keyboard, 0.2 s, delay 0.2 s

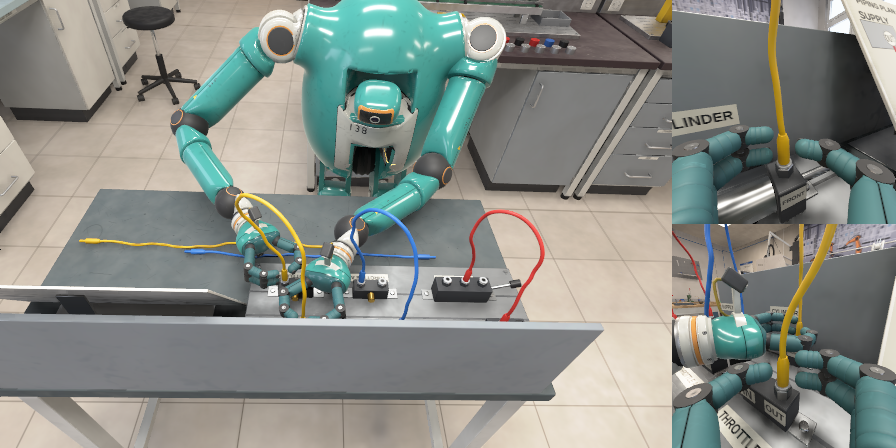R -66 624 470, 58 4 -81, -81 -6 -58, 21, tips 0 -20 130, 12 19 131, -12 18 131. L -31 613 360, -39 3 -92, -91 10 39, 21, tips 0 19 129, 12 -18 131, -12 -18 131. Base. Camera 704, 3 71 70, 100 -5 0

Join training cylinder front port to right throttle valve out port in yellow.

R> a6 r5 w8 i1 q1 j1 L> d9 r4 w23 i1 e2 x1
